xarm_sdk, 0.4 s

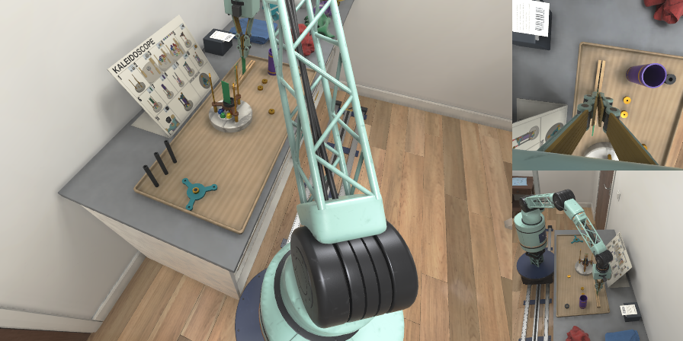R 922 -442 123, 0 0 -100, -86 -50 0, 2. Base. Camera 37 166 718, 46 -35 -82, -61 -79 0
arm.set_servo_cartesian([922.2, -442.4, 122.7, 179.9, -0.1, -59.9])
arm.set_gripper_position(8)
base.move(0.0, 0.0, 0.0)

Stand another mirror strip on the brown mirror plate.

arm.set_servo_cartesian([921.6, -441.9, 180.4, 180.0, -0.1, -59.9])
arm.set_gripper_position(0)
base.move(-0.2, 0.0, 0.0)
